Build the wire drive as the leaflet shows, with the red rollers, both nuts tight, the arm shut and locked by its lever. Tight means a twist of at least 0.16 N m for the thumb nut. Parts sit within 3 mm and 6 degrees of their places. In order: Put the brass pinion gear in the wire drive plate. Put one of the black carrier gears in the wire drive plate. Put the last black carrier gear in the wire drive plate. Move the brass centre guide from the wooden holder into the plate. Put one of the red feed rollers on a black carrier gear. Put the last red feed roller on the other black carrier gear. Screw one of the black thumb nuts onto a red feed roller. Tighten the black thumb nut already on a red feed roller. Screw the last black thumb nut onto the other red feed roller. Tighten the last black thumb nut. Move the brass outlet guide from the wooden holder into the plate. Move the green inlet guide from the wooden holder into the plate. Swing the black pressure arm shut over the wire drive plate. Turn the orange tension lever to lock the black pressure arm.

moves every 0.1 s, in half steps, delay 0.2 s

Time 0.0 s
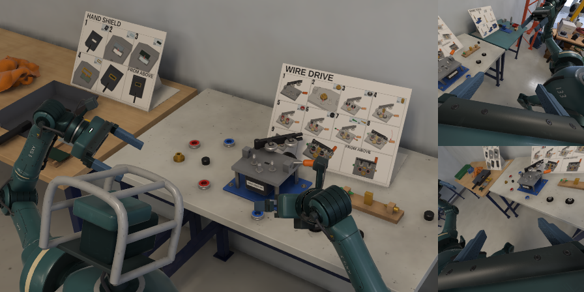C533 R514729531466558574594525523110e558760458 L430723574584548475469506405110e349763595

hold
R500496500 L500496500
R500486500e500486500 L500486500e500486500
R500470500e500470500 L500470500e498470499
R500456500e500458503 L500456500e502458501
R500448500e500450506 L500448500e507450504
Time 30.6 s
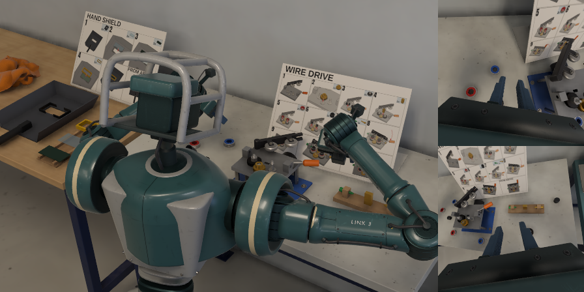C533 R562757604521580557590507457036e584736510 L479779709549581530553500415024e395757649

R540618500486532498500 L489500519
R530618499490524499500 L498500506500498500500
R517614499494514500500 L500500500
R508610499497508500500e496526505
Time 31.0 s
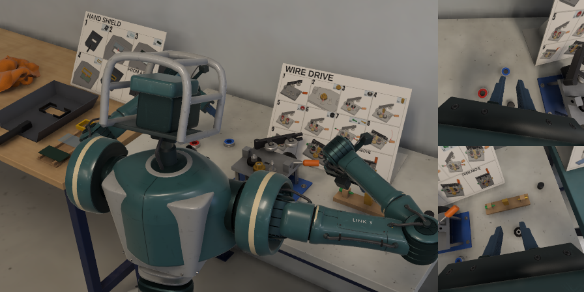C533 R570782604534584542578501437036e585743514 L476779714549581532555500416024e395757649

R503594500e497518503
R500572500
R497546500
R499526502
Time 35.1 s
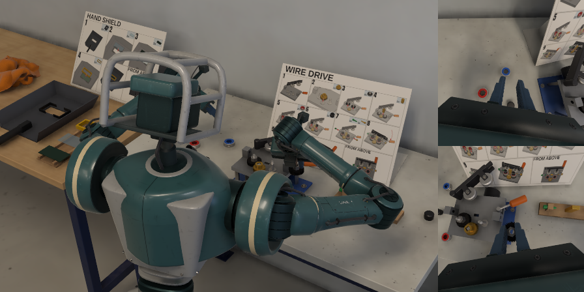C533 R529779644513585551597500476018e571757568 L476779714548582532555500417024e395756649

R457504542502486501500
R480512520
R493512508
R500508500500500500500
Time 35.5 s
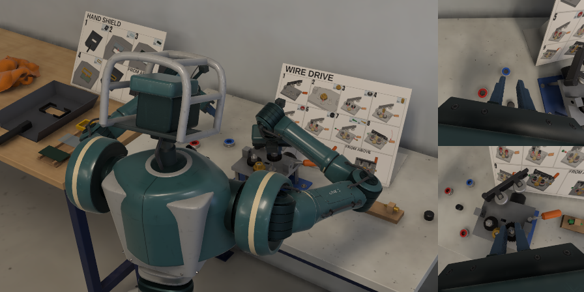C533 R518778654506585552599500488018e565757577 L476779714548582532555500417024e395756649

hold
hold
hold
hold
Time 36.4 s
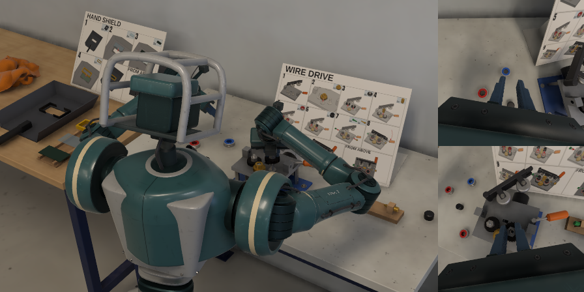C533 R517782655506584553599500489018e565759576 L476779714548581532555500417024e395757649

R500518500
R500522500
R500522500
R500522500
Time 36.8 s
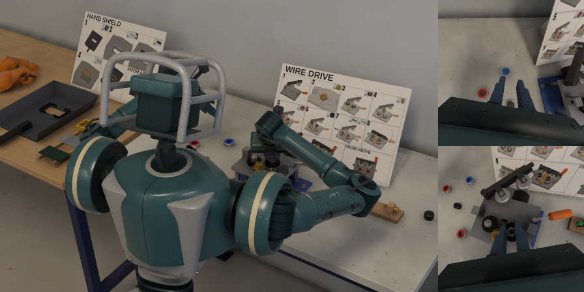C533 R517784655506584553599500489018e565760575 L476779714548581532555500417024e395757649

R500518500
R500512500
R500506500
R500504500
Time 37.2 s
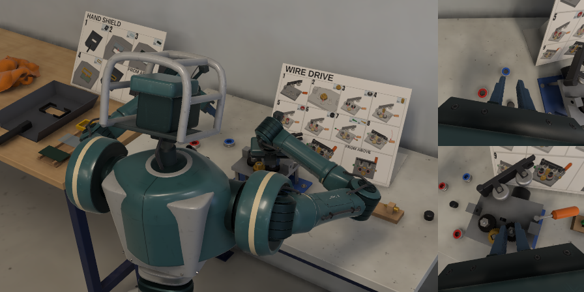C533 R517789655506584553599500489018e565762574 L476779714548581532555500417024e395757649

hold
hold
R500502500500500500510
R500502500500500500507
hold
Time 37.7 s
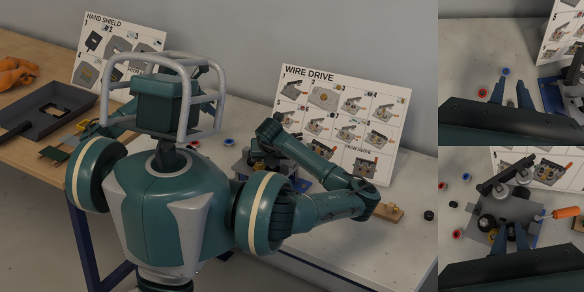C533 R517789655506584554599500489020e565762574 L476779714548581532555500417024e395756649

hold
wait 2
R500482500
R504462498500500500516
R524448491500504500500
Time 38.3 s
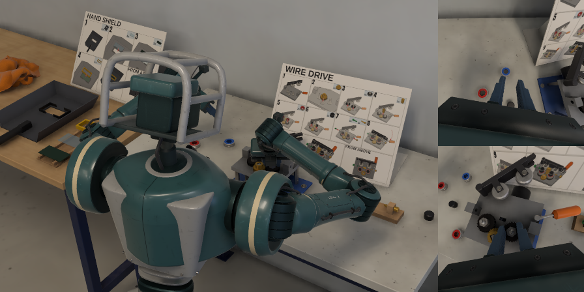C533 R517788655506584553599500489025e565762574 L476779714548581532555500417024e395757649

R550450483500512500500
R582478473500518500500
R603510465501522498500
R614532461501526498500
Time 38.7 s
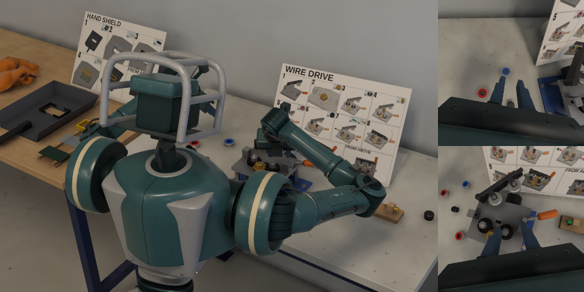C533 R524780653509584554599500484041e567758573 L476779714548581532555500416024e395756649

R616534461503526500500
R614530461503526500500
R615530460501526498500
R614532461501526498500
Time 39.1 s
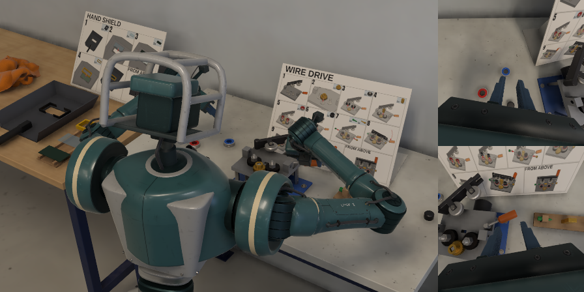C533 R547785645518583552594500466041e576759558 L476779714548581532555500416024e395757649

R616532461503526497500
R607530463503524497500e516486439
R597526465501522498500
R573526474501518498500
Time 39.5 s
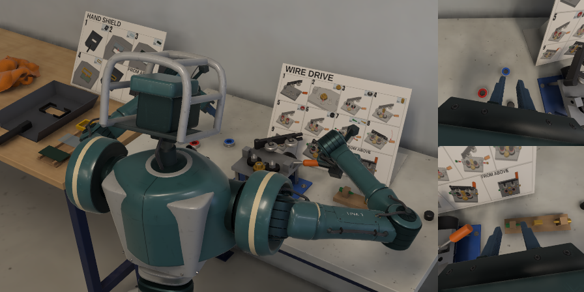C533 R573792637530582549585500448041e582757540 L476779714548581532555500416024e395757649

R550526483500512500500
R524522491
R508514497
R500508500
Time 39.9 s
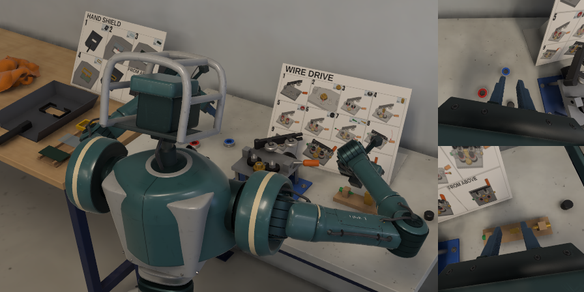C533 R585797633534582546580500440041e583756535 L476779714548581532555500417024e395757649

hold
hold
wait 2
R500512500501500498500
R499526502
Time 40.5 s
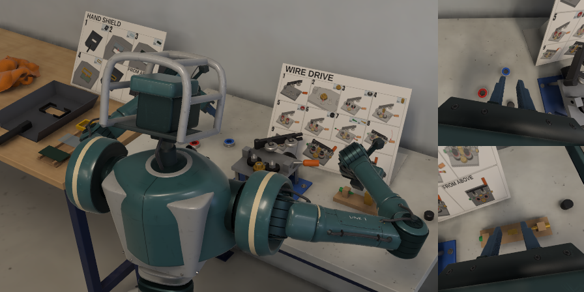C533 R585799633534582546580500441041e583757534 L476779714548581532555500417024e395757649

R499536502
R500532500
R500524500
R500512500
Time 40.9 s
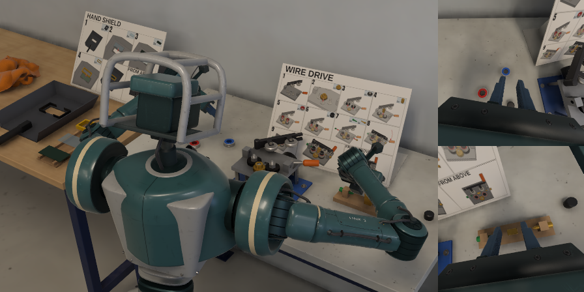C533 R585804633535582546580500441041e582759534 L476779714548581532555500417024e395757649

hold
hold
R500500500500500500460
hold
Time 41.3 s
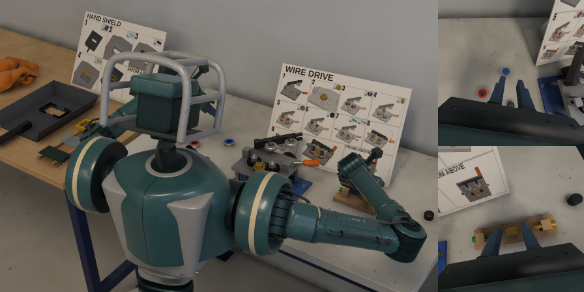C533 R585806633535581547580500441041e582759534 L476779714548581532555500417024e395757649

hold
hold
hold
hold
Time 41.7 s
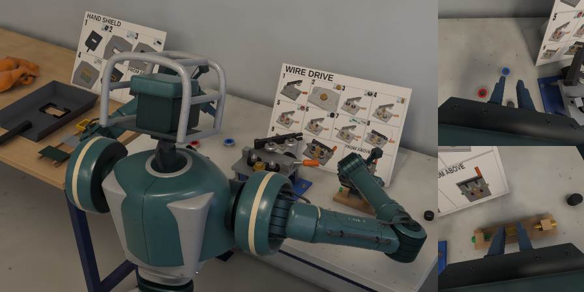C533 R585806633535581547580500441022e582759534 L476779714548581532555500417024e395757649

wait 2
R500496500
R500490500
R500482500
R500474500
R499460502
